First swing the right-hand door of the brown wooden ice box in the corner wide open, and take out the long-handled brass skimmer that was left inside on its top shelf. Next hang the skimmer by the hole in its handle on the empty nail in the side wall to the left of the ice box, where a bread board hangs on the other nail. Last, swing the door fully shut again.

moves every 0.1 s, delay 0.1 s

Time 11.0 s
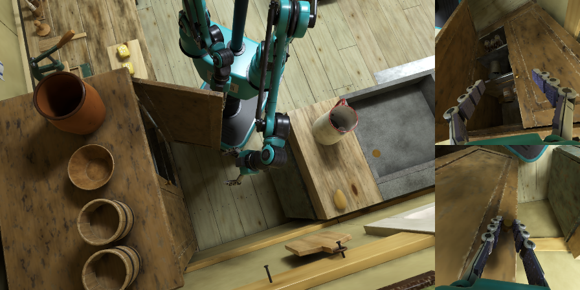C577 R501817367492588454598500482025e480682440 L508782290443582498504500400100e553684385

L494501503500500500497
L487505504500500500486
L475511506500501501500
L463517508500501501480
L452521510500501502500
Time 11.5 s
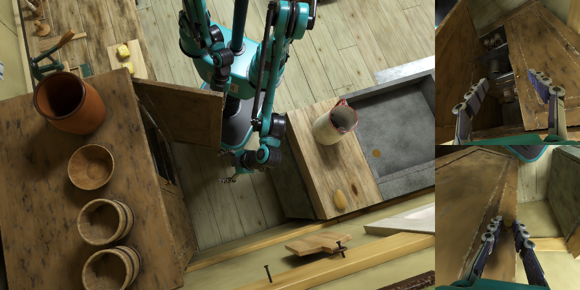C577 R501817367492588454598500482025e480682440 L501786292442581498503500400075e551685383

L445524512500501502484
L442524512499501503500
L441523512499501503483
L440521513500501503500
L439520513500502504483
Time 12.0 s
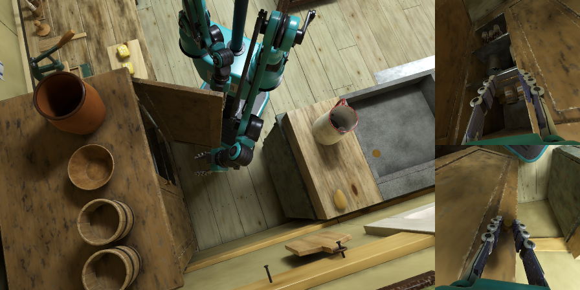C577 R501817367492588454598500482025e480682440 L476797296439579499502500400045e544688375

L439520513500502504500
L439519512500501504481
L438518512500501504500
L438517512500501503480
L438517513500501503500
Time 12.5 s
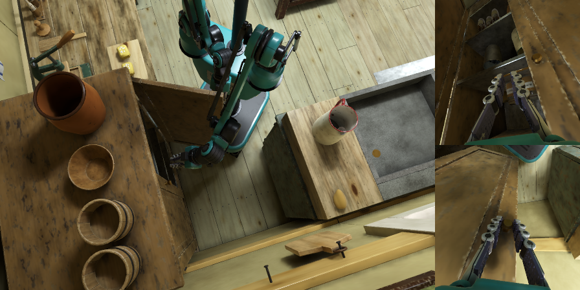C577 R501817367492588454598500482025e480682440 L449806301435576500500500400004e531694367

L438517513500501503500
L438517512500501503500
L438517512
L439517511499502501500
L442517511
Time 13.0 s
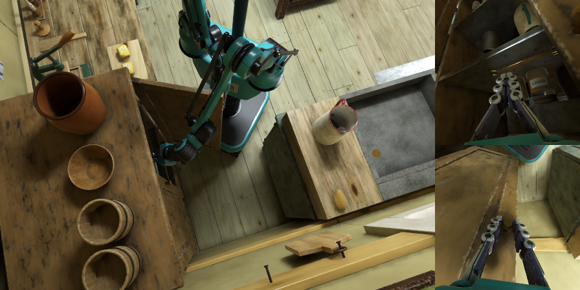C577 R501817367492588454598500482025e480682440 L422814306433574502498500400000e516703363

L448516510500502499500
L456516509500501498500
L466515507500501496500
L474514506499501496500
L483510504499501496500
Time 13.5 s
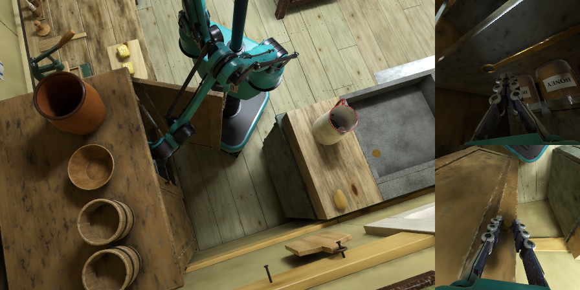C577 R501817367492588454598500482025e480682440 L404822310436577503496500400000e505712361

L490507502499501497500
L495503502500500498500
hold
hold
L501498500
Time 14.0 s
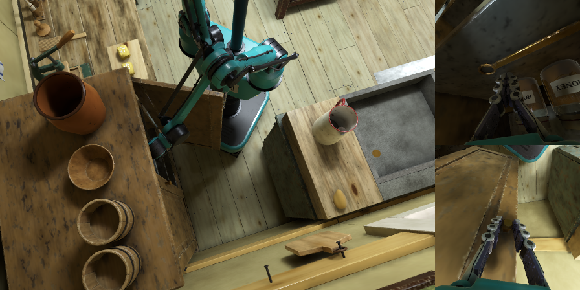C577 R501817367492588454598500482025e480682440 L401824311438579503495500400000e502714361

hold
hold
hold
L501499500
hold
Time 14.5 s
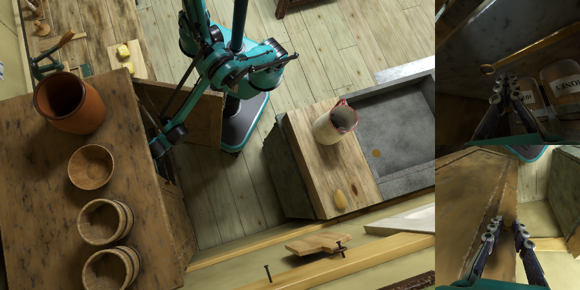C577 R501817367492588454598500482025e480682440 L401824310438579503495500400000e503714361

hold
L501498500
hold
hold
hold
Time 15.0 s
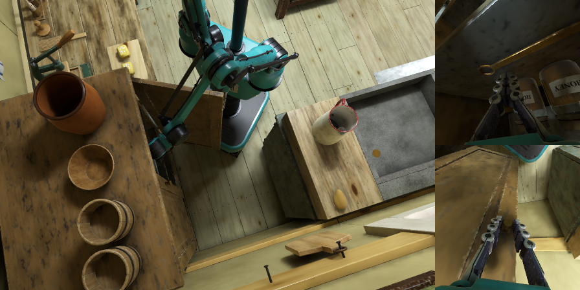C577 R501817367492588454598500482025e480682440 L401824310438579503495500400000e503714361

L500500501
L500502501
L500504501
L500504501
L501503501
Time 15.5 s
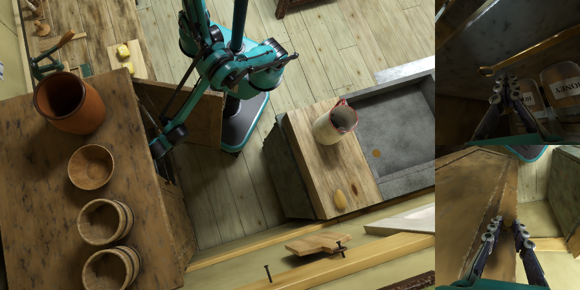C577 R501817367492588454598500482025e480682440 L401826310438579503495500400000e502715361

L501503501
L501503501
L500503500
R500499501 L500498501
hold
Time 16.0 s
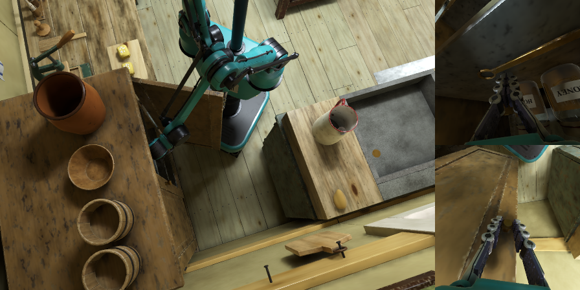C577 R501817367492588454598500482025e480682440 L401827310438578503495500400000e502716360

hold
hold
hold
hold
L503499501500501500500
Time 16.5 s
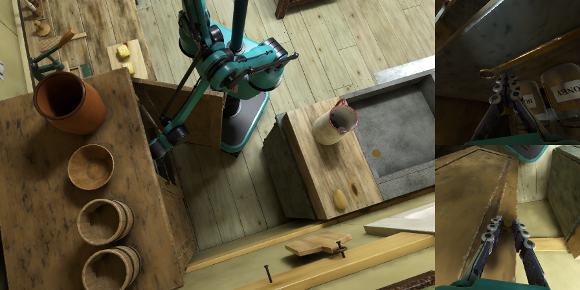C577 R501817367492588454598500482025e480682440 L401827310438579503495500400000e502715360

L507499503500502499500
L514498505500504499500
L520498508500505498500
L528498511500507498500
L536498513500509497500
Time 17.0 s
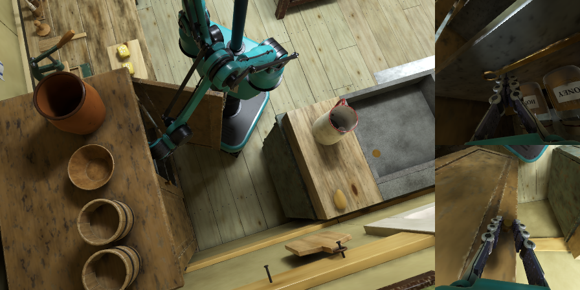C577 R501817367492588454598500482025e480682440 L407826312440580507489500401000e504713361

L545499514499511497500
L552500514499511496500
L554499514499511496500
L553499512499510496500
L548499510500509497500
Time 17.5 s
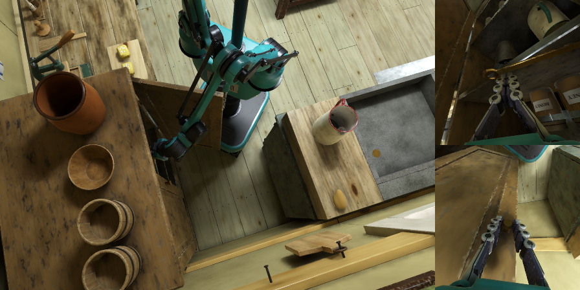C577 R501817367492588454598500482025e480682440 L429826318446583514474499403000e513706361

L541499508500507497500
L533498505500505497500
L526498504499504497500
L519498503
L512499502
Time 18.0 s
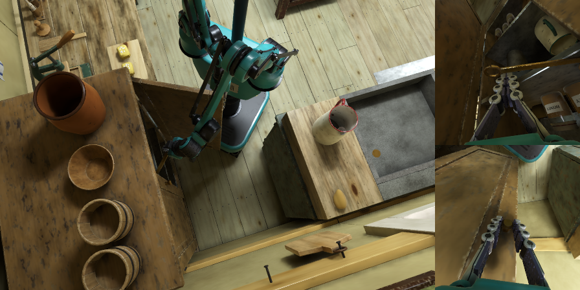C577 R501817367492588454598500482025e480682440 L443826320450585518467500406000e519702362

L507499502
L503499501
hold
hold
L500495500500498500500
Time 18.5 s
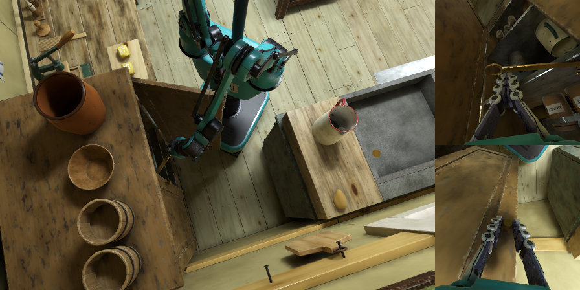C577 R501817367492588454598500482025e480682440 L445826320450585518466500406000e519702362

L499492499500496500500
L498487497500492500500
L496485494500487500510
L495485490500483499508
L493487488500479499511
